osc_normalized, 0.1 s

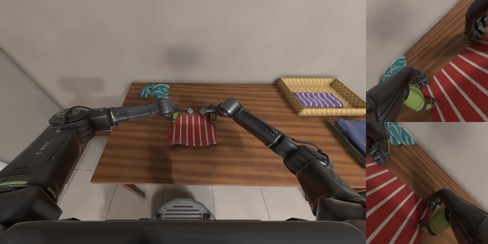R 571 -160 775, 0 0 -100, 99 11 0, 38, tips 15 20 124, 21 73 125, 4 73 125, -13 73 121, -28 75 109. L 575 45 775, 1 0 -100, -99 13 -1, 38, tips 15 -20 124, 21 -73 125, 4 -73 125, -13 -73 122, -28 -76 109. Base. Head 0 52. Camera 97 0 1354, 62 0 -79, 0 -100 0

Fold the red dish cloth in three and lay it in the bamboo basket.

[0.001, -0.003, -0.001, 0.000, 0.000, 0.000, 0.24, -0.001, 0.012, 0.000, 0.000, -0.007, -0.001, 0.000, 0.000, 0.000, 0.000, -0.016, 0.000, 0.000, -0.014, 0.000, 0.001, -0.001, 0.003, 0.000, 0.000, 0.000, 0.22, 0.000, 0.000, 0.000, 0.000, 0.000, 0.000, 0.000, 0.000, 0.000, 0.000, 0.000, 0.000, 0.000, 0.000, 0.000, 0.000, 0.000, 0.000, 0.000, 0.000]
